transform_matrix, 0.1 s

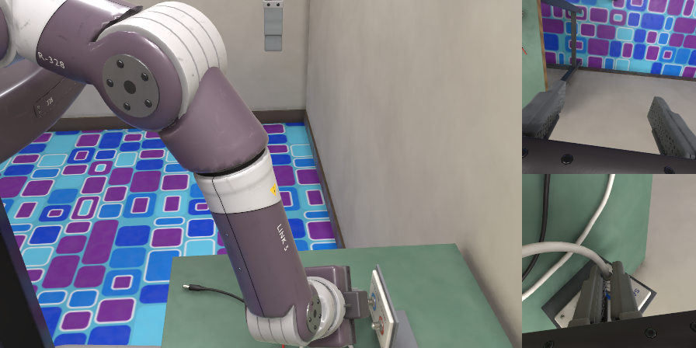R 561 -209 860, 46 63 -63, -6 73 68, 11. L 446 171 1119, 0 0 -100, 0 100 0, 94. Base. Camera 450 -712 1410, -3 83 -55, 100 2 -1
right matrix: -0.888 -0.056 0.456 0.561 0.277 0.727 0.629 -0.209 -0.367 0.684 -0.630 0.860; gripper: 0.011
left matrix: -1.000 0.000 -0.002 0.446 0.000 1.000 0.001 0.171 0.002 0.001 -1.000 1.119; gripper: 0.094
base: 0.000 0.000 0.000

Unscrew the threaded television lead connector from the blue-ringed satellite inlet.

right matrix: -0.878 -0.070 0.473 0.562 0.162 0.887 0.433 -0.208 -0.449 0.457 -0.768 0.860; gripper: 0.008
left matrix: -1.000 0.000 -0.001 0.447 0.000 1.000 0.000 0.171 0.001 0.000 -1.000 1.119
